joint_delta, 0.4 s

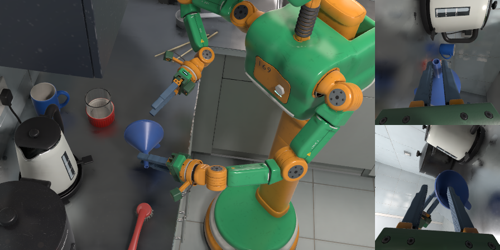R joints 50 82 -109 140 -60 -59 11, 385 -186 987, 96 23 -16, -8 -31 -95, 40. L joints 34 4 -28 68 -105 47 34, 490 -89 935, 40 -86 -32, 21 -25 94, 16. Torso joints 816. Camera 889 555 2071, -40 -47 -79, -80 60 4

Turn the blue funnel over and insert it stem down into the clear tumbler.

R540438517453564512491500 L502499500498500500499484
